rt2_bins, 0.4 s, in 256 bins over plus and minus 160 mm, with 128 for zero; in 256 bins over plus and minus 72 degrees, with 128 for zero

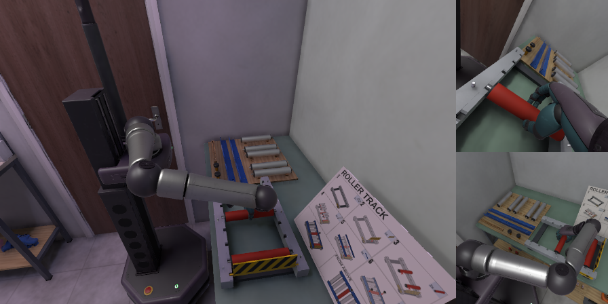R 466 -253 68, -1 6 -100, 0 100 6, 31, tips 14 23 124, 23 69 125, 5 69 125, -10 43 56, -22 42 51. Base. Camera 325 -833 745, 9 83 -55, 99 -13 -3

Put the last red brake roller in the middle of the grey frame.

0 128 127 125 128 128 128 210 125 102 142 129 141 134 128 140 134 128 128 128 128 128 128 128 128 128
